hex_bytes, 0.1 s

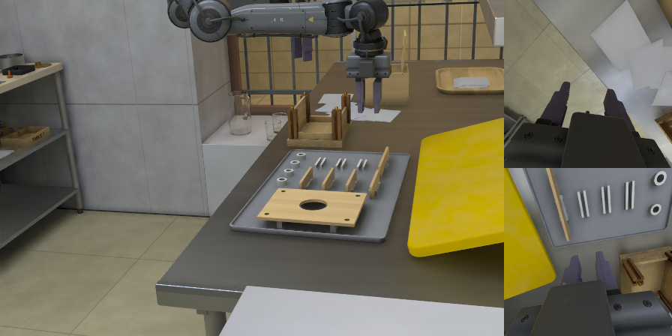R 243 397 1451, 0 100 1, -95 -1 30, 26. L 135 382 2065, 0 100 0, 40 0 -92, 56. Base. Camera 523, -2 34 94, 100 7 0

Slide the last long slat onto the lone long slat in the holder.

8EC775853800800800B9D800800800800800800677800800800
